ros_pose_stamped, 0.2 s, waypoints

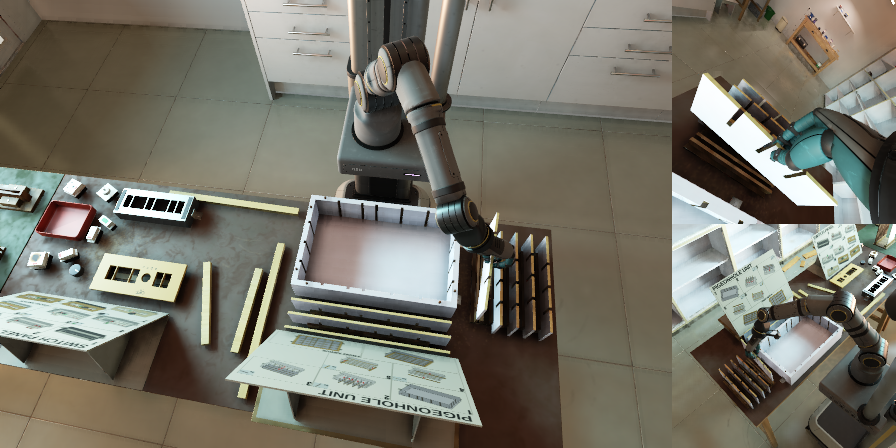R 457 305 161, 0 0 -100, 11 99 0, 0, tips 13 34 104, 18 46 105, 4 46 105. Base. Camera 877 96 1079, -45 -15 -88, -17 98 -8
pose: {position: {x: 0.4573, y: 0.3046, z: 0.1613}, orientation: {x: -0.053, y: -0.999, z: 0.002, w: 0.000}}
gripper: {position: 0.0000}
thumb: {thumb_x: 0.0131, thumb_y: 0.0338, thumb_z: 0.1042}
index: {index_x: 0.0183, index_y: 0.0459, index_z: 0.1049}
middle: {middle_x: 0.0043, middle_y: 0.0464, middle_z: 0.1047}
base: {forward: 0.0000, left: 0.0000, turn_left: 0.000}

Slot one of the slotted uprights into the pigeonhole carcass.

pose: {position: {x: 0.4523, y: 0.2885, z: 0.1818}, orientation: {x: -0.221, y: -0.975, z: -0.002, w: 0.005}}
thumb: {thumb_x: 0.0179, thumb_y: 0.0673, thumb_z: 0.0842}
index: {index_x: 0.0158, index_y: 0.0245, index_z: 0.0922}
middle: {middle_x: 0.0042, middle_y: 0.0349, middle_z: 0.0982}
base: {forward: 0.0003, left: 0.0002, turn_left: 0.000}
